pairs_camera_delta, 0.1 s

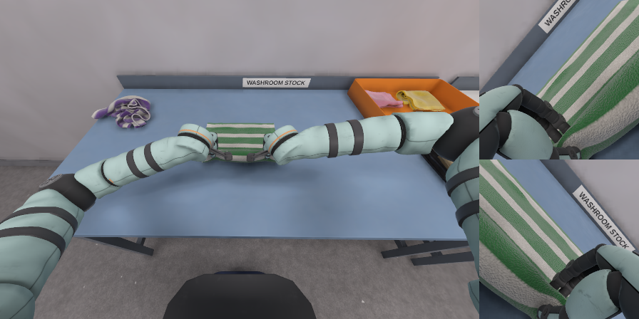R 95 -22 561, 1 52 85, 2 -85 52, 14, tips 13 26 104, 18 52 106, 4 52 105. L -89 -27 564, 0 52 85, -2 85 -52, 13, tips 13 -25 104, 17 -50 105, 3 -51 105. Base. Head 0 40. Camera 1277, 0 -60 -80

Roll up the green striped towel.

R: position x=+0 y=-8 z=+1 rotation rx=-5.6 ry=-0.4 rz=+0.3 grip=-4 thumb thumb_x=-1 thumb_y=+3 thumb_z=+0 index index_x=+0 index_y=-2 index_z=+0 middle middle_x=+0 middle_y=-1 middle_z=+0 | L: position x=+0 y=-8 z=+1 rotation rx=-5.6 ry=+0.0 rz=+0.0 grip=-3 thumb thumb_x=+0 thumb_y=-2 thumb_z=+0 index index_x=+0 index_y=+1 index_z=-1 middle middle_x=+0 middle_y=+1 middle_z=+0 | base forward=+0 left=+0 turn_left=+0.0
